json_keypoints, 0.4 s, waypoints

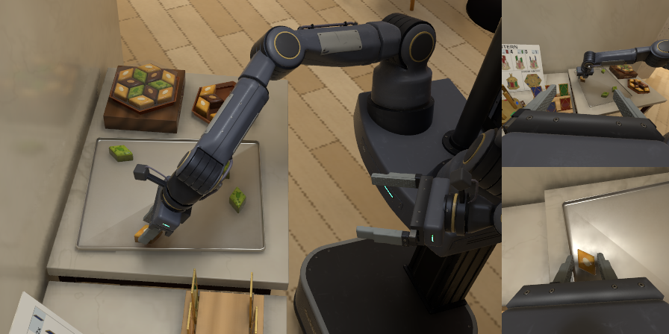R 714 9 38, 46 -18 -87, -37 -93 0, 45. L 368 258 304, 76 -57 -29, -59 -80 2, 110. Base. Camera 806 818 1104, -25 -63 -73, -95 30 6
{"right": {"points": [658.8, 31.1, 142.3, 726.3, 38.9, 38.3, 702.4, -21.0, 38.3]}, "left": {"points": [275.9, 327.1, 339.4, 329.0, 206.0, 305.6, 406.3, 310.4, 302.8]}, "base": [0.0, 0.0, 0.000]}

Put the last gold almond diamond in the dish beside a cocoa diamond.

{"right": {"points": [658.3, 31.1, 141.2, 724.6, 35.6, 37.2, 703.2, -17.8, 37.2]}, "left": {"points": [275.8, 327.0, 339.4, 328.9, 205.9, 305.6, 406.3, 310.4, 302.9]}}
